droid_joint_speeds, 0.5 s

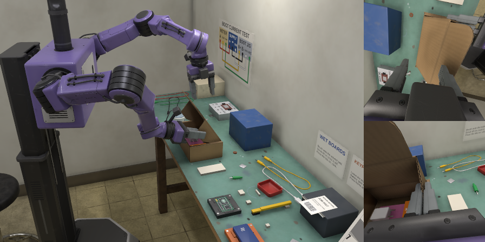R joints 112 30 33 124 -32 77 113, 549 -100 114, 92 27 -29, 28 -96 1, 6. L joints 114 10 72 73 -39 -100 15, 562 5 239, 12 3 -99, -95 -27 -13, 65. Torso joints 736. Base. Camera 444 -1313 779, 2 89 -45, 100 -3 -1

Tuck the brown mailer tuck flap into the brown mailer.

[0.00, 0.00, 0.00, 0.00, 0.00, 0.00, 0.00, 0.95, -0.16, 0.02, 0.03, 0.01, 0.18, -0.04, 0.00, 0.31, 0.000, 0.000, 0.000, 0.000]
